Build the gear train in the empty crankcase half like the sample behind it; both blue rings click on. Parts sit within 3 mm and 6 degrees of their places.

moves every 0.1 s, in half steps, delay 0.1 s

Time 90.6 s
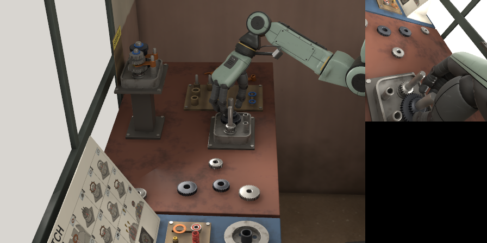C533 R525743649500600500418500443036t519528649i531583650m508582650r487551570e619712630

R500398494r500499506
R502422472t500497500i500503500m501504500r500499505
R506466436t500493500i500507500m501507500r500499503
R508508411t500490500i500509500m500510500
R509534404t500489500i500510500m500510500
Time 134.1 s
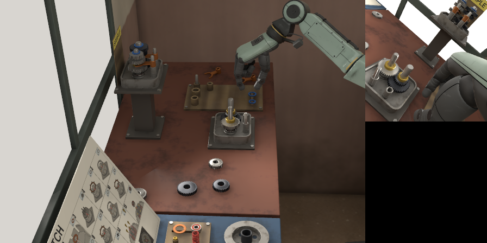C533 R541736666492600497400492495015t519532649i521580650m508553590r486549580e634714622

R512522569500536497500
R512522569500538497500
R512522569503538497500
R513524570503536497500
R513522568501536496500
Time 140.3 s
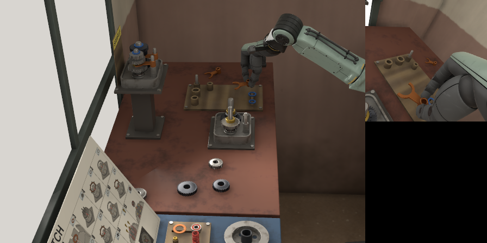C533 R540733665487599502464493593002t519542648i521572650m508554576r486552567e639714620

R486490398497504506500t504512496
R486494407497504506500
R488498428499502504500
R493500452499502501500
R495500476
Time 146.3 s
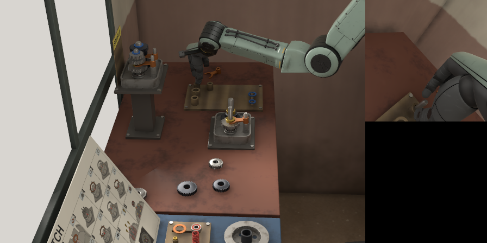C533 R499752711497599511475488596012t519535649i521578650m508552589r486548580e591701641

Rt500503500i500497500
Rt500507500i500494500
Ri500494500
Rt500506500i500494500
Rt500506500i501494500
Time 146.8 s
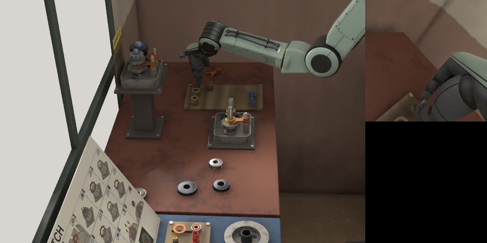C533 R500752711497599511475488596002t519541649i521572651m508552589r486548580e591701641

Rt500506500i501494500
Rt500502499
Rt501506498i501495498r500500499
Rt501510496i501491496m500500497r500500497
Rt501513496i501489496m500500496r500500496
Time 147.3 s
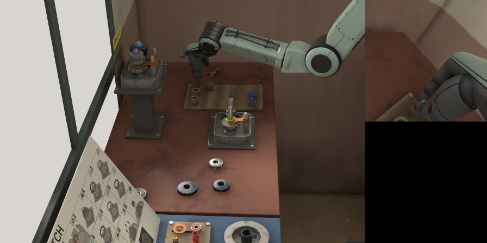C533 R500752711497599511475488596000t519544649i522568650m508552588r486548579e591701641

Rm500500496r500500496
Rt501511497m500500496r500500497
Ri502489496m500500496r500500497
Rm500500496r500501497
hold
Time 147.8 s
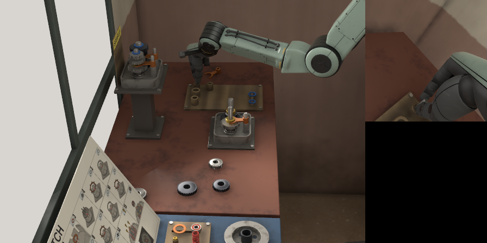C533 R500752711497599511475488596000t519544649i522568650m508552581r486549573e591701641

R500496500i502490497m500500496r500501497
R500482500
R500466497i501490497m500501497r500501497
R504454493
R511452483
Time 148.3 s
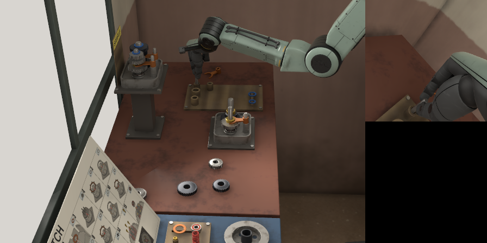C533 R500747710497599511475488596000t519544649i522568651m508553577r486550569e591701641

R526464456500498500500t502511496m500501499r500501499
R541480428500496500500
R552488414
R554488411499498499500
R554488411499496499500
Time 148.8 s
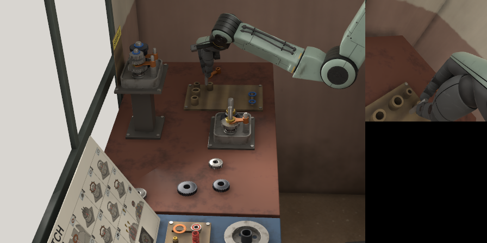C533 R509739694496599512473488595000t519544649i522568651m508554576r486551568e601706633

R552490411500496497500
R552490411500496497500
R553490410499496499500
R554488411
R553488412499496499500
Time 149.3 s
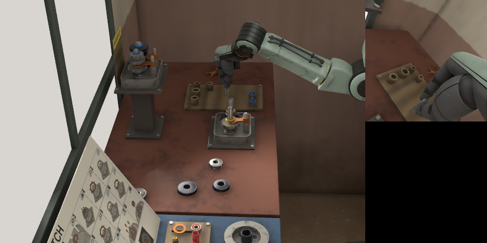C533 R525735667496599512469487594000t519544649i522568651m508554576r486551568e620712623

R550490415
R546492422499498499500
R534492441499498499500
R523496461
R512500481
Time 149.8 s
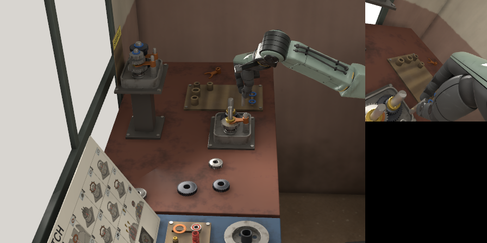C533 R535732650496599512467487594000t519544649i522568651m508554576r486551568e630714620

R503500494
hold
R497500500499500499500
hold
R500502500
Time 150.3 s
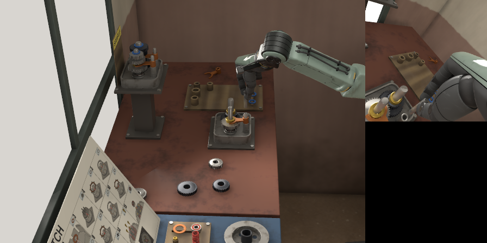C533 R536733648497599511467488594000t519544649i522568651m508554576r486551568e631714620

R503510497
R503522494
R501526496499500501500
R501524499
R500518500
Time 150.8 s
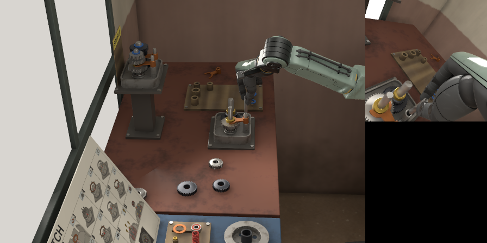C533 R536738648496599510467489594000t519544649i522568651m508554576r486551568e633714620

R500514500
R500508500
hold
hold
R500508500
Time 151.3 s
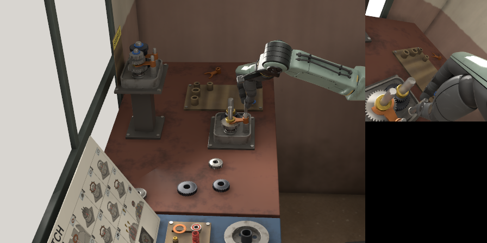C533 R536740648496599510467489594000t519544649i522568651m508554576r486551568e634714620

R499516499
R500518497
R500514497t502508498i501492497
R500510500t501503499i501497499
R500506500t500499500i500501500
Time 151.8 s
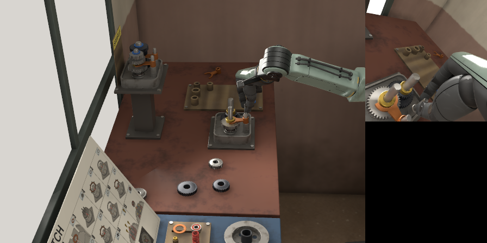C533 R536744647496599511467489594000t520544649i522568650m508554576r486551568e635714620

hold
Ri500501500
Rt500499500i500501500
Rt500497500i499503500
Rt500493500i499507500m500499503r500499503
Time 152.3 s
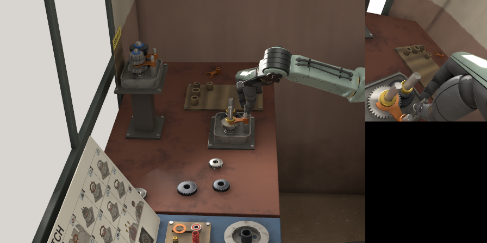C533 R536744647496599510467489594002t519542649i522570651m508554576r486551568e635714620

Rt500495500i499506500m500499504r500498507
Ri500503500m500499509r500497508
R500486500m500500506r500499507
R500466500m499501505r500500505
R499440504499498499500m499500503r500500503
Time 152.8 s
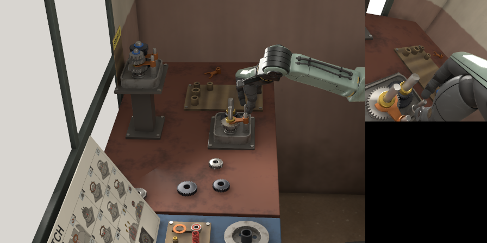C533 R536742647496599510467489594009t519536649i521576651m508553585r486549577e635714620

R496418513t500501500i500499500m500500503
R492434540499494499500t500497500i499502500
R488470577499488499500t500496500i499504500m500500502
R484504601499484499500
R483524605499482499500m500499502
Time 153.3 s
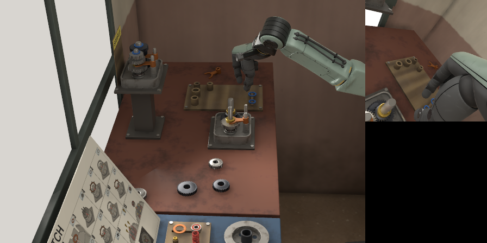C533 R534728659497600508460491591014t519533649i520579651m508553589r486548579e628713621

R483532605499482499500
R481534604499482499500
R483536602499484499500
R484536604500484500500
R483536605500482500500
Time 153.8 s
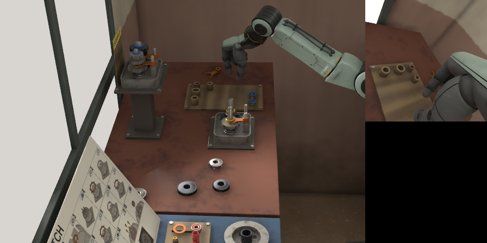C533 R529737687498600505445495584014t519533649i520580651m508552590r486548579e623713626

R483536605499482499500
R481534604497484500500
R483534602499484501500
R483536602500482500500
R484536604499482499500
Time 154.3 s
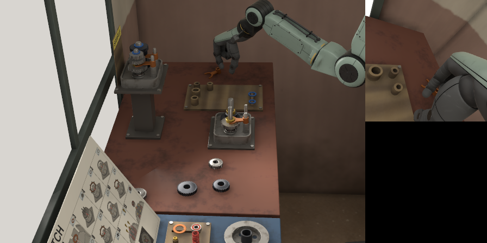C533 R525746715499600502432498573015t519533649i520580651m508552590r486548579e614709639

R483534602499484499500
R483532597499486499500
R486528578499488501500
R491520555500490500500
R496512530
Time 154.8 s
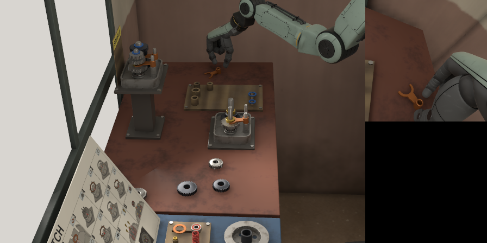C533 R521754740501600499422501563015t519533649i520580651m508552590r486548579e603700659

R497504509501498501500
hold
R500500500
hold
R497508497500502500500
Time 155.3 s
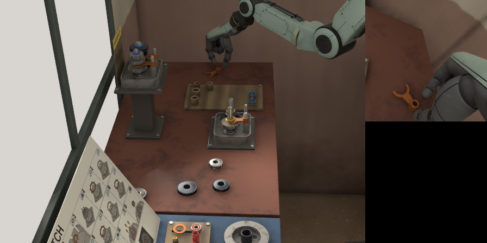C533 R520755743500600500421500562015t519533649i520580651m508552590r486548579e602698662

R493522493500504500500
R491528492
R496526496
R499518499
hold
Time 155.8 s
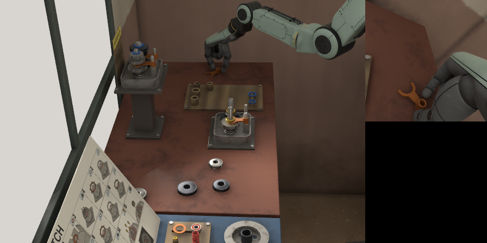C533 R519761742500600500422501563015t519533649i520580651m508552590r486548579e601698661

hold
Rt500503500i500496500
Rt500506500i501493500
Ri501493500
Rt500505500i501493500
Rt500505500i501493500
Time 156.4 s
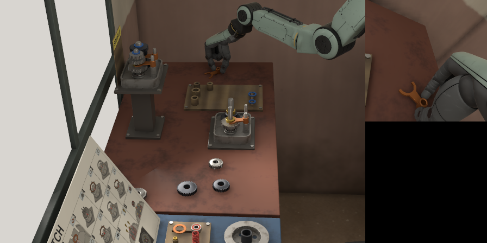C533 R519761741500600500422500563006t519538649i521573651m508552590r486548579e601698661

Rt500501499i500497499
Rt501506498i501493497m500500498r500500499
Rt501511497i502489496m500499496r500500496
Rt501514496i502487496
R500500500t502513496i502488496m500500496r500500496
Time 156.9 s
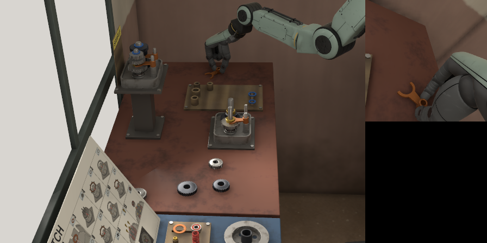C533 R519761741500600500422500563003t519539649i522570650m508552587r486548577e601698661

Rt503513496i502487496m500500496r500500497
Rm500500496r500500497
Rm500500496r500501497
R500496500
R501478496m500500496r500501497
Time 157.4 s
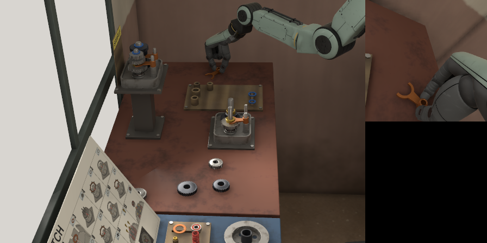C533 R519761741500600500422500563002t519540648i522570650m508552581r486549572e601698661

R504464484500504503500
R509462453500508503500m500501497r500501497
R514468422499512504500
R518472406499516504500
R520472400497518506500m500501498r500501499
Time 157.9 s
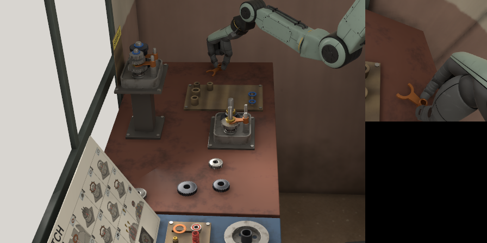C533 R521753730497600500427498568003t519540648i522570650m508553577r486551568e608706649

R520472398497518506500
R520472398497518506500
R520474398497518506500
R519474396497518506500
R519472396497518503500
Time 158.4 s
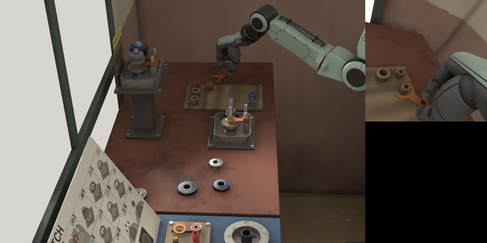C533 R526745702491600500440494580003t519540648i522570650m508554575r486551567e622712630

R519472399497516503500
R519472399497516506500
R520474398497518506500
R519472396496518504500
R517472398496516504500
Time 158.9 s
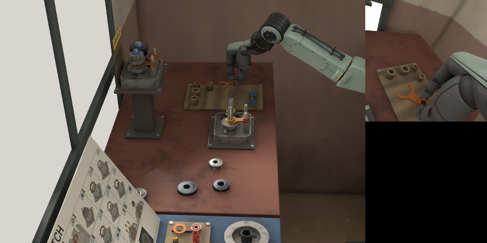C533 R531737677486599501453492588003t519540648i522570650m508554575r486551567e632714622

R519474402497516506500
R516476410499516504500
R512482432497512503500
R507490455496508502500
R504496476
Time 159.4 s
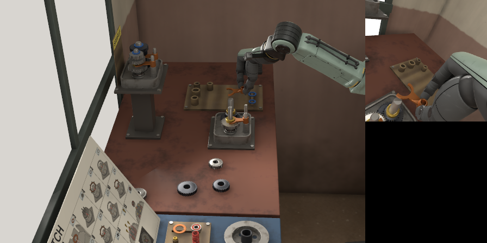C533 R535730651480598503468491594003t519540648i522570650m508554575r486551567e638714620

hold
hold
hold
R501502499499506501500
R503506497497512503500t504513497
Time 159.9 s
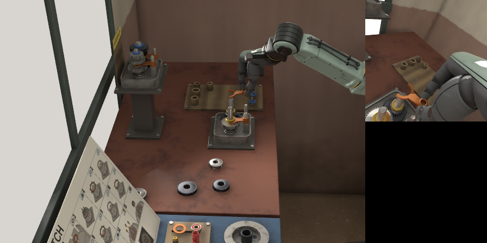C533 R536730650481598502469492595003t519540648i522570650m508554575r486551567e638714620

R504510493496516504500
R505512491497520506500
R506520494499516504500
R503528497497510503500
R501530499
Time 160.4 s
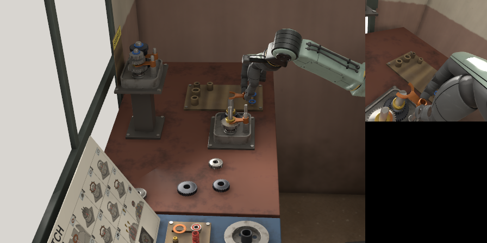C533 R537733648477597502483494598003t520540649i522570650m508554575r486551567e638714621

R500530500
R500534500
R501540499
R503536500
R503526500t502510497i501491497
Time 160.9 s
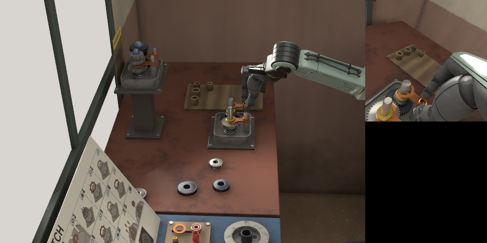C533 R537743648477597502485494599003t520540649i522570650m508554575r486551567e641714621

R500514500t500503499i500497499
R500508500t500499500i500501500
hold
Rt500499500i500501500
Rt500499500
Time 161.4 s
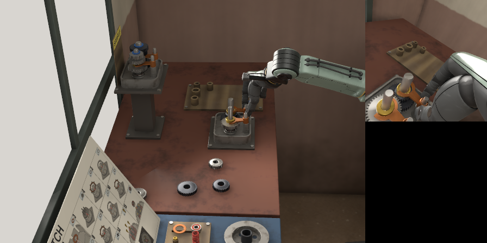C533 R537747648476597502485494599006t520538649i521571651m508554575r486551567e643714621

Rt501497500i500503500
Rt500495500i499506500m500498503r500499504
Rt500497500i499505500m500499505r500499506
Rt499500500m500499509r500499506
Rt500502500m500500508r500499507
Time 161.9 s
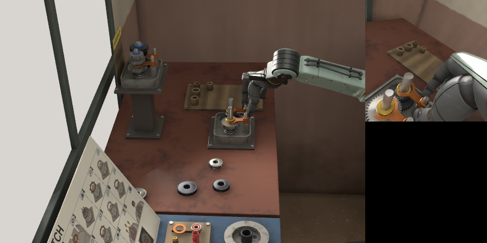C533 R537747648476597502485494599012t520533649i521577651m508552578r486550571e643713621

R500494500m500500504r500499506
R500492500t500504500i501495500m499501506r500499505
Rt500506500i501493500
Ri501493500m500500503
Rt500501500i501493500
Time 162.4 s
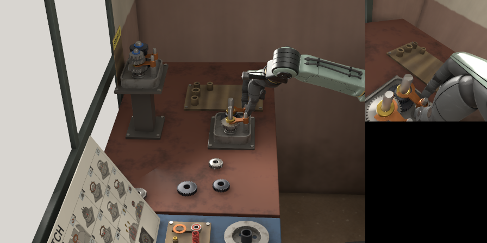C533 R537746648476597502485494599005t520538649i521572651m508553590r487549579e642714621

R500500500t500502499i500497499
Rt500508497i501493497m500500499r500500499
Rt501513496i502489495m500500496r500500496
Rt501515496i502487496
R500496500i502487496m500500496r500500496
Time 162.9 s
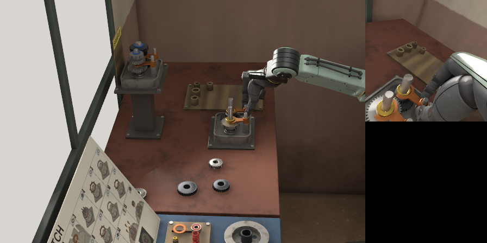C533 R537746648476597502485494599003t519539648i522570650m508552588r487549578e642714621

R500488500m500500496r500500497
R500484500t502513496m500500496r500500497
Rm500500496r500501497
hold
Rm500500496r500501497
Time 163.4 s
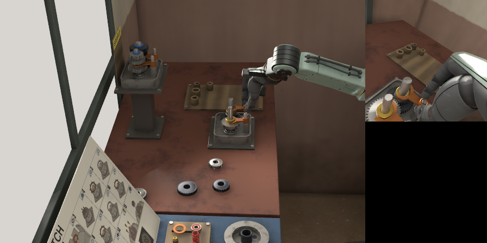C533 R537743648476597502485494599002t519540648i522570650m508553581r487549572e642714621

hold
Rm500501497r500501497
hold
R500500500501502499500
R500500500500504497500
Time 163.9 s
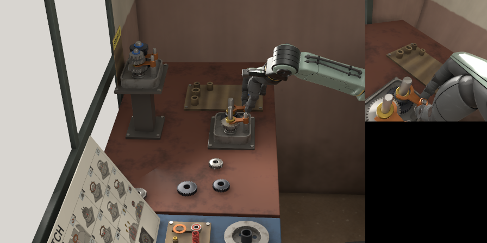C533 R537743648477597502485494599003t519540648i522570650m508554577r486551568e641714621

R499500499498504496500
R497500500500504494500
R500500500501504496500
R500500500500504497500
R499500499498504496500
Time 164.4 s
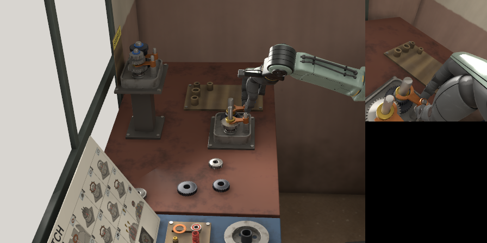C533 R537744648480598503488495599003t519540648i522570650m508554576r486551568e638714621

R499502499498504496500t503512496m500500499r500501499
R499506499500502497500
R500510500
R500512500
R501512501t502508498i501491497
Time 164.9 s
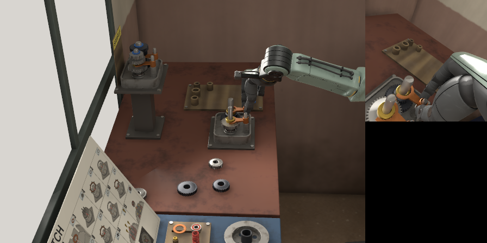C533 R537745647483598503491495599003t520540648i522570650m508554576r486552567e636714620

Rt500502500i500498500
R500502500t500499500i500501500
hold
Ri500501500
Rt500499500i500501500
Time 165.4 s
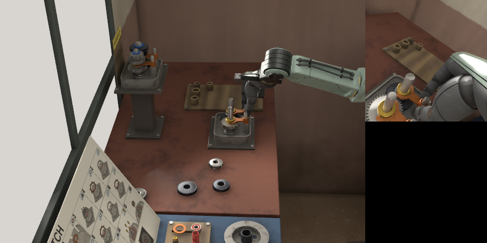C533 R537746648483598503491495599006t519538649i522572651m508554576r486552567e637714620

Rt500496500i499504500
hold
Ri499504500m500500502r500499503
Rt501500500m500496505r500498506
Rt500501500m500499508r500499507
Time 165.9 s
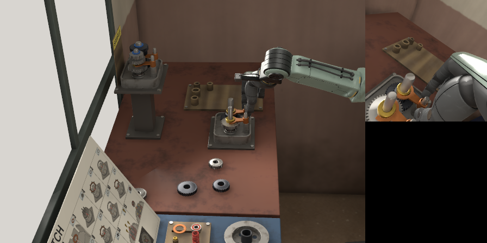C533 R537746648483598503491495599012t519535648i521577651m508553577r487551569e637714620

Ri500500499m500500505r500499507
Rm500500504r500499506
Rm500500503r500498505
hold
R500496500m500500503
